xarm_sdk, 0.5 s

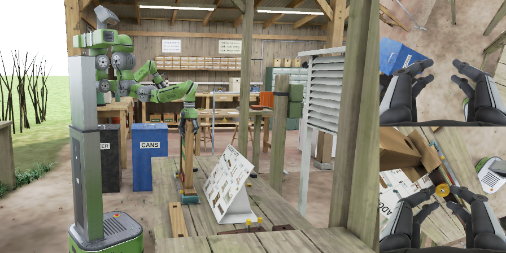R 224 -685 1027, -1 0 -100, -50 87 0, 24, tips 18 -20 147, 18 20 147, -18 15 145, -18 -16 145. L 671 265 1208, 56 12 -82, -14 -96 -23, 37, tips 18 27 147, 18 -26 146, -18 -26 146, -18 26 146. Base. Camera -765 -1966 1364, 60 78 -18, 79 -61 1
right.set_servo_cartesian([223.6, -684.7, 1026.9, 179.9, -0.3, -149.9])
right.set_gripper_position(161)
right.move_thumb(18.4, -19.7, 146.9)
right.move_index(18.4, 20.2, 146.9)
right.move_middle(-18.4, 14.8, 145.5)
right.move_ring(-18.4, -15.7, 145.3)
left.set_servo_cartesian([670.8, 264.7, 1208.3, -164.0, -31.6, -16.8])
left.set_gripper_position(249)
left.move_thumb(18.4, 26.6, 147.0)
left.move_index(18.4, -26.3, 146.3)
left.move_middle(-18.4, -26.2, 146.3)
left.move_ring(-18.4, 26.2, 146.5)
base.move(0.0, 0.0, 0.0)

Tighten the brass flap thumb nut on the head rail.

right.set_servo_cartesian([209.4, -675.8, 1026.9, 179.7, -0.2, -94.6])
right.set_gripper_position(231)
right.move_thumb(18.4, -26.0, 147.1)
right.move_index(18.4, 24.4, 147.1)
right.move_middle(-18.4, 22.1, 146.5)
right.move_ring(-18.4, -22.1, 146.3)
left.set_servo_cartesian([670.4, 264.9, 1208.5, -164.1, -31.6, -16.8])
left.set_gripper_position(247)
left.move_thumb(18.4, 26.0, 146.7)
left.move_index(18.4, -25.6, 146.5)
left.move_middle(-18.4, -25.7, 145.8)
left.move_ring(-18.4, 26.4, 146.3)
base.move(0.0, -0.3, 0.0)
